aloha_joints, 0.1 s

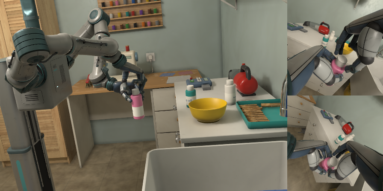R joints 132 48 59 124 74 55 -152, 478 -41 1011, 1 -1 -100, 81 58 0, 44, tips 15 17 122, 24 77 123, 6 77 123, -9 32 78, -19 32 71. L joints 136 12 39 137 1 77 10, 481 -35 967, 48 -71 -52, -83 -56 0, 42, tips 15 -15 122, 21 -72 124, 4 -73 123, -13 -69 119, -28 -66 108. Torso joints 782. Camera 678 -1226 1317, -13 95 -27, 99 11 -11
[2.368, 0.215, 0.681, 2.388, 0.023, 1.341, 0.167, 0.45, 0.015, -0.015, 0.122, 0.021, -0.072, 0.124, 0.004, -0.073, 0.123, -0.013, -0.069, 0.119, -0.028, -0.066, 0.108, 2.296, 0.830, 1.031, 2.160, 1.288, 0.962, -2.652, 0.48, 0.015, 0.017, 0.122, 0.024, 0.077, 0.123, 0.006, 0.077, 0.123, -0.009, 0.032, 0.078, -0.019, 0.032, 0.071, 0.782]

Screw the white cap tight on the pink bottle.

[2.370, 0.216, 0.682, 2.387, 0.025, 1.340, 0.166, 0.29, 0.017, -0.044, 0.114, 0.020, -0.048, 0.118, 0.004, -0.065, 0.121, -0.012, -0.066, 0.119, -0.028, -0.067, 0.108, 2.290, 0.829, 1.027, 2.161, 1.278, 0.956, -2.643, 0.40, 0.015, 0.020, 0.122, 0.023, 0.074, 0.123, 0.006, 0.076, 0.123, -0.009, 0.031, 0.077, -0.018, 0.032, 0.071, 0.783]
